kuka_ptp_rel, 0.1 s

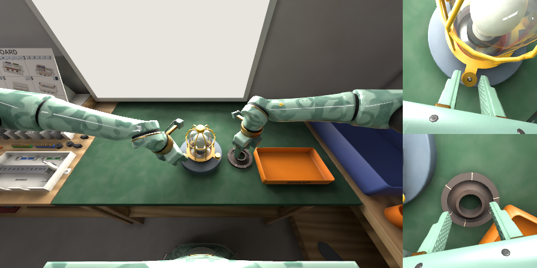R joints 102 36 -113 103 -117 82 4, 478 -170 60, 1 -1 -100, 65 -76 1, 60. L joints 105 35 -120 120 -132 51 29, 448 75 68, 25 -34 -91, -81 -59 0, 29. Torso joints 294. Base. Head 0 49. Camera 162 0 526, 66 0 -75, 0 -100 0

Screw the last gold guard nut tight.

R: PTP_REL {A1 0.11, A2 0.06, A3 0.02, A4 0.08, A5 0.04, A6 0.06, A7 -0.03}
L: PTP_REL {A1 -0.67, A2 -2.06, A3 0.88, A4 0.98, A5 -5.34, A6 7.12, A7 10.33}
